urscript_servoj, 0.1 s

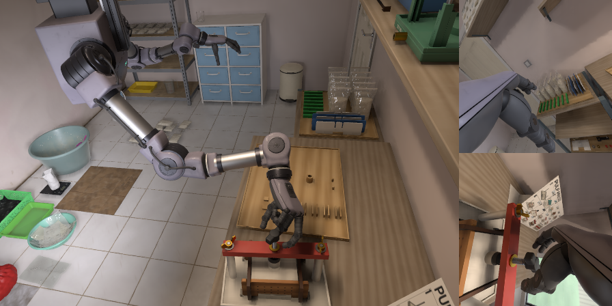R joints 30 22 66 -33 -94 28, 479 -598 225, -55 -34 -76, 54 -84 -1, 66, tips 15 6 124, 24 87 125, 5 87 125, -11 40 66, -27 38 60. L joints -8 51 132 19 -57 39, 499 380 347, 43 0 -90, -90 0 -43, 96, tips 15 12 123, 26 -105 124, 5 -106 125, -16 -106 122, -40 -102 103. Torso joints 558. Base. Camera 345 -1078 872, 6 79 -61, 99 -14 -8
servoj([0.5313, 0.3913, 1.1523, -0.5739, -1.6431, 0.4905]) # right
rq_move(79) # right
set_thumb([0.015, 0.006, 0.124]) # right
set_index([0.024, 0.087, 0.125]) # right
set_middle([0.005, 0.087, 0.125]) # right
set_ring([-0.011, 0.040, 0.066]) # right
set_little([-0.027, 0.038, 0.060]) # right
servoj([-0.1330, 0.8923, 2.3103, 0.3271, -0.9912, 0.6742]) # left
rq_move(0) # left
set_thumb([0.015, 0.012, 0.123]) # left
set_index([0.026, -0.105, 0.124]) # left
set_middle([0.005, -0.106, 0.125]) # left
set_ring([-0.016, -0.106, 0.122]) # left
set_little([-0.040, -0.102, 0.103]) # left
set_torso([0.558])
set_base([0.000, 0.000, 0.0000])

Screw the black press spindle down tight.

servoj([0.4799, 0.4390, 1.2647, -0.4412, -1.6522, 0.5402]) # right
set_middle([0.005, 0.088, 0.125]) # right
set_little([-0.027, 0.038, 0.059]) # right
servoj([-0.1333, 0.8907, 2.3110, 0.3267, -0.9920, 0.6737]) # left
